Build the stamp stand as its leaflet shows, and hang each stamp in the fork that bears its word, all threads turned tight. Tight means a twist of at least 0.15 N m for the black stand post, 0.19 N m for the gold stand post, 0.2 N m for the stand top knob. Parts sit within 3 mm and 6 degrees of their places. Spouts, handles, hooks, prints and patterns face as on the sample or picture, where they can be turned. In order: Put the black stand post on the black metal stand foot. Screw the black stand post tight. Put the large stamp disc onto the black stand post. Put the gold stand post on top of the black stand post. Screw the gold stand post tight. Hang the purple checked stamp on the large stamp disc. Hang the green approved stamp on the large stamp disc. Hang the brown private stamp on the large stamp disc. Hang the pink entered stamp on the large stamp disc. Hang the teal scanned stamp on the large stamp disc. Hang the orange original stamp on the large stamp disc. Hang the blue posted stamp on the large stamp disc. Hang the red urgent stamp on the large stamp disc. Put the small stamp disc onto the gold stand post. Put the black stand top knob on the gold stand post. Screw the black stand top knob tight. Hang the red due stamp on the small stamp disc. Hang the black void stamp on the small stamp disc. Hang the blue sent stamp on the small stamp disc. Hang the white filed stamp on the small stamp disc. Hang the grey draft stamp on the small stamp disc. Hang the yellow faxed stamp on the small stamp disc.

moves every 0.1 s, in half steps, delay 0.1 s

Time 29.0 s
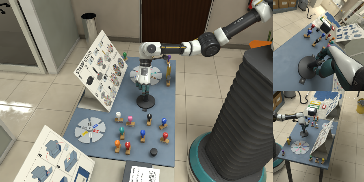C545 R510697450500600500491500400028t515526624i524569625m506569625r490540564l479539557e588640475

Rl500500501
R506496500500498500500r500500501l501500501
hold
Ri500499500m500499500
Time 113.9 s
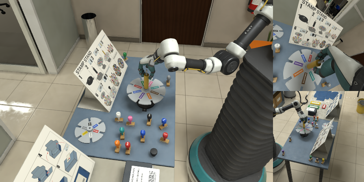C545 R511670449501600500417501556027t515526624i524568625m506569625r490541558l478542552e605649448

R503496500500392500500l501497504
R503496500500392500500r500500502l501498503
R503496500500392500500r500500502l501499503
R503498500500392500500r500500502
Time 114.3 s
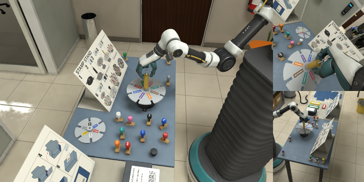C545 R511670450500600501401501486028t515525624i524569625m507569625r490541563l479539557e606654462

R503496500498392499500r500500502
R503496503498390499500l500500501
R502496501498390499500
R502496501498392499500
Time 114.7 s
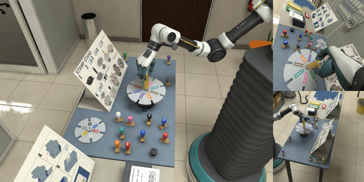C545 R511670450500600501437501422028t515525624i524569625m507569625r490540566l479539559e597649476

R501496498498396499500
R500494500498404499500
R501496498500416500500
R503494500500430500500
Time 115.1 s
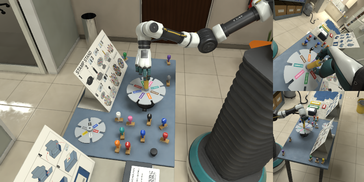C545 R510670450500600500502500400028t515525624i524569625m507569625r490540566l479539560e584634476

R506496500500448500500
R506494500500472500500
hold
hold
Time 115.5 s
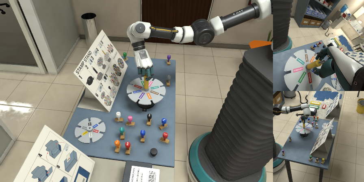C545 R510670450500600500539500408028t515525624i524569625m507569625r490540566l479539560e576621470

hold
R501496498502520501500t500504500i500495500m500495500
R501496498502544501500
R506498500500566500500t500504500i500495500m500495500
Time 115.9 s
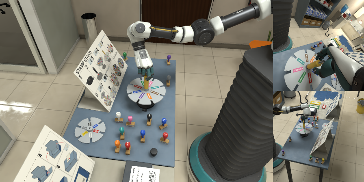C545 R510670450500600500536500407026t515526624i524567625m507567625r490540566l479539560e576622470

R507496501499578502500t500503501i500501500m500501500
R506496500499592502500t501507498i499496499m499495498r500500499l500500499
R503498500500602500500t502519494i498490497m499488495r500500497l500500498
R503498497500608500500t503527488i498484494m499482492l501500497
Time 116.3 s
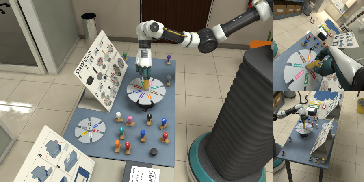C545 R510669450500600501485501401021t515530625i524565626m506567626r490540566l479539559e588639478

R503498497500608500500i498484494r500500497
R503496497500608500500t503527489i497484495m499482493r500500497l501501497
R503496497500608500500t503528489r500500497
R503496500500610500500t503527489m500483493r500500497l500500498
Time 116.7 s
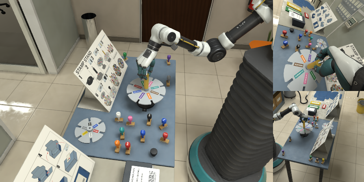C545 R511670450500600500423500436017t515532624i524563625m506564625r490540562l479539556e600651474

R503496500500610500500t502526490i498486495m500486494r500500497l500500498
R503498500503608500500t501521492i499488496m500488495l500500498
R503498500503608500500t501518494i499490497m500489496r500501498l500501498
R503498500503610500500t501516495i498492497m500490496
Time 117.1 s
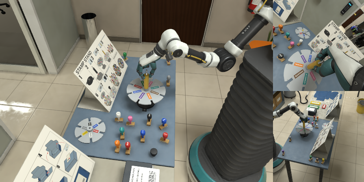C545 R510670449500600499400500505017t515531624i524563625m506564626r490540558l479540553e607654458

R503498500501608498500t500514496i498492498m500491497r499501499l500501499
R503498500501608498500t500513496i498493498r499501499l500501499
R503498500501608498500t501515496i498492498m499490496
R503498500501608498500t501515495r500501499
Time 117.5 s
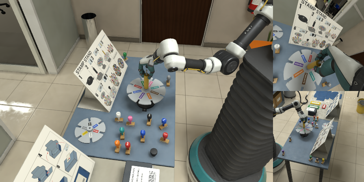C545 R510670449500600499430501571018t515530624i524563625m507564626r490542557l478541551e602647446

R503498500500604500500t501516495r500501499
R504498501500590500500t501517495i499491497m500490496
R504498501500570500500t501516495i499492497
R504498501500530500500t500507498i499496499m500496498
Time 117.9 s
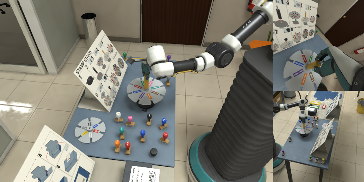C545 R510670449500600500492500600018t515530624i524563625m506564626r490543556l478541551e590632442

R506496500500484500500t500499500i499501500m499500500
R506498500500442500500t500498500i500503500m499503500
R504498498500416500500t500496500i500505500m500505500
R504496498500400500500
